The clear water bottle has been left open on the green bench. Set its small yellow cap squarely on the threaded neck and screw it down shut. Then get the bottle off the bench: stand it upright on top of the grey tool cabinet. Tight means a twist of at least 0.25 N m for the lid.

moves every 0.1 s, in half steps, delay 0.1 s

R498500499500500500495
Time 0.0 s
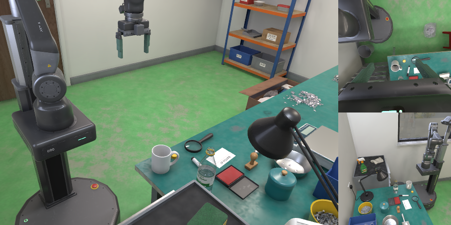C531 R472589509500600500576500565110e384509488

R508514493500490500500
R524534486500476500486
R539556479500460500500
R551572474500448500492
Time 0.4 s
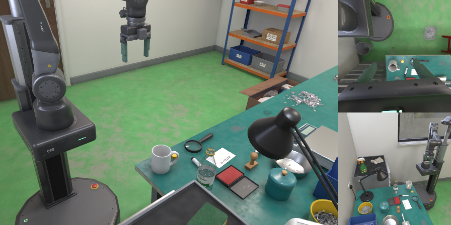C531 R475594508500600500567500574096e387509489

R558580470500442500500
R559582469500442500492
R557582468501442498500
R557582468501440498491
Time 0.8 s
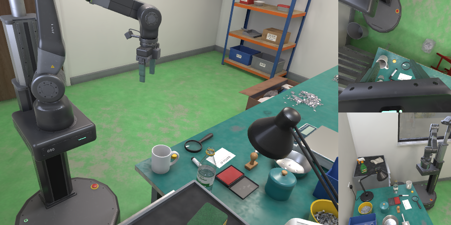C531 R487612502499600500531500595080e404509495

R557582468498440499500
R559582469498440499492
R558584470501440498500
R555586471501440498494
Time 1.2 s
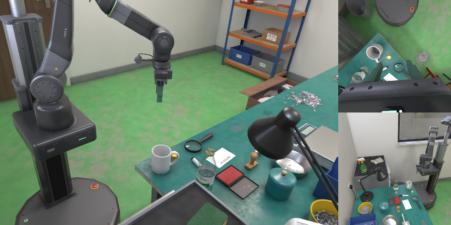C531 R500630495499600500487500599063e425514498

R551592471499440497500
R548598472499442497497
R543602476500446500500
R539604480500450500500
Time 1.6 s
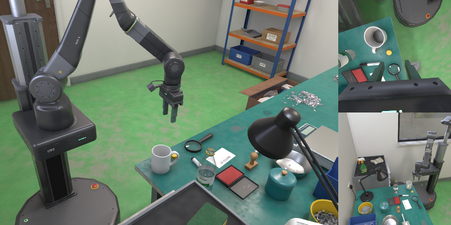C531 R511651489500600500446500584054e446523498

R532604484499452497500
R525602484499456497500
R518588487501466498500
R511570492500476500497
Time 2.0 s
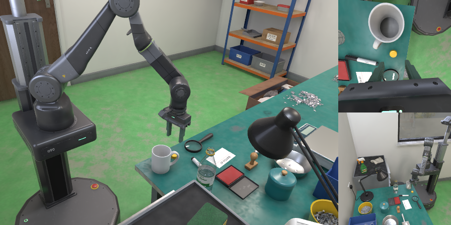C531 R518673485499600500421500561054e465537498

R505542498498486499497
R500516500499494497497
R497500501501498498497
R497498501500500500497
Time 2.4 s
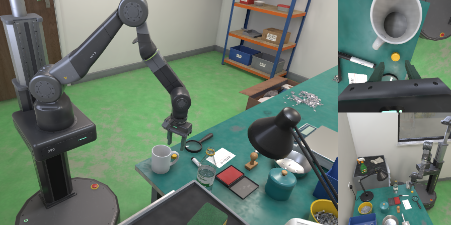C531 R520681485500600500415500553051e472544498

R498498499
hold
hold
hold
hold
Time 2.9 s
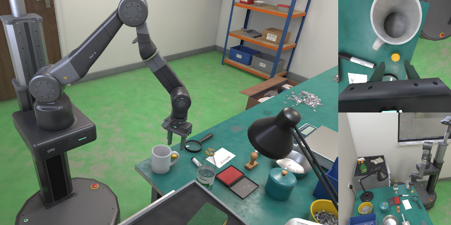C531 R520681485500600500416500554051e472544497

hold
R497498501
R497496501
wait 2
R497502501
R497524501
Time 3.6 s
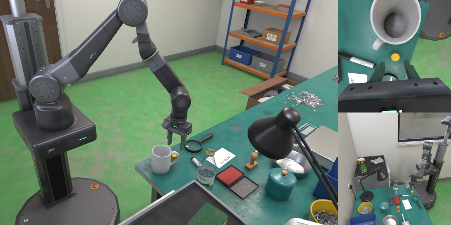C531 R520681485500600500416500554051e472544498

R496544503
R496550503
R496542503
R497534501
